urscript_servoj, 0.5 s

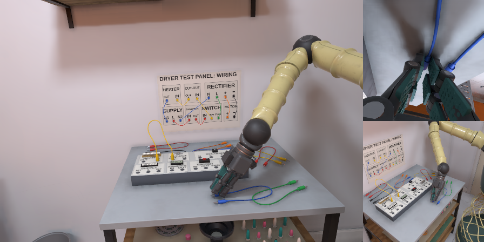R joints 111 35 54 134 52 41 66, 577 21 28, 35 42 -84, -77 63 0, 10. Torso joints 529. Camera 176 597 499, 66 -68 -30, -73 -68 -6
servoj([1.9377, 0.6149, 0.9354, 2.3343, 0.8993, 0.7180, 1.1470])
rq_move(231)
set_torso([0.529])

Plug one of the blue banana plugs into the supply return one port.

servoj([1.9825, 0.6133, 0.9366, 2.3429, 0.9544, 0.7137, 1.1282])
rq_move(255)
